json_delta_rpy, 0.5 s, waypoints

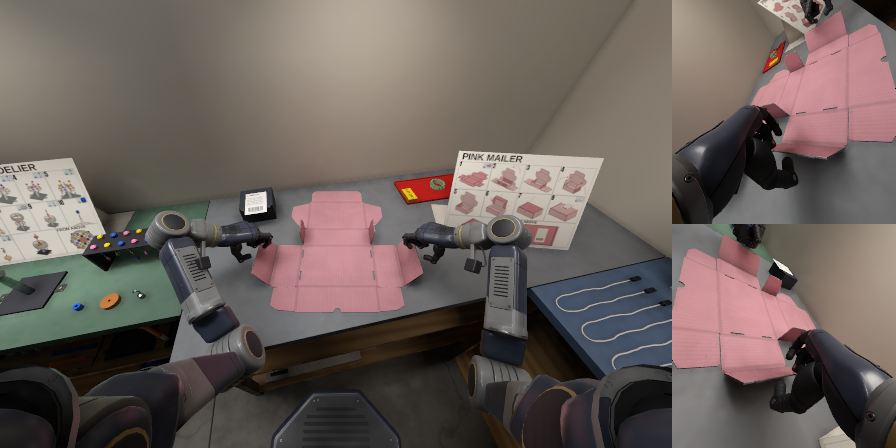R 503 -240 877, 11 15 -98, 58 79 19, 23, tips 16 21 107, 17 73 108, 6 44 74, -10 40 66, -21 39 60. L 507 231 875, 10 -15 -98, -55 81 -18, 22, tips 16 -21 107, 17 -73 108, 6 -44 74, -10 -40 66, -21 -39 59. Base. Head 0 47. Camera 115 0 1424, 68 0 -73, 0 -100 0

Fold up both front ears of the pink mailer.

{"right": {"position": {"x": -82.1, "y": 38.0, "z": -19.6}, "rotation": {"roll": -4.8, "pitch": 3.5, "yaw": -0.2}, "grip": 0.24, "thumb": {"thumb_x": 0.2, "thumb_y": 0.3, "thumb_z": -0.1}, "index": {"index_x": -0.1, "index_y": -0.2, "index_z": 0.0}, "middle": {"middle_x": -0.3, "middle_y": 0.0, "middle_z": 0.1}, "ring": {"ring_x": 0.0, "ring_y": -0.4, "ring_z": -0.1}, "little": {"little_x": -0.3, "little_y": 0.0, "little_z": -0.7}}, "left": {"position": {"x": -83.0, "y": -35.8, "z": -19.0}, "rotation": {"roll": 4.7, "pitch": 3.2, "yaw": 0.3}, "grip": 0.24, "thumb": {"thumb_x": 0.0, "thumb_y": -0.3, "thumb_z": -0.1}, "index": {"index_x": -0.2, "index_y": 0.0, "index_z": 0.2}, "middle": {"middle_x": 0.0, "middle_y": -0.1, "middle_z": 0.4}, "ring": {"ring_x": 0.0, "ring_y": -0.1, "ring_z": 0.5}, "little": {"little_x": 0.3, "little_y": 0.0, "little_z": 0.4}}, "base": {"forward": -0.5, "left": 0.0, "turn_left": 0.0}, "head": {"pan": -0.1, "tilt": 0.0}}
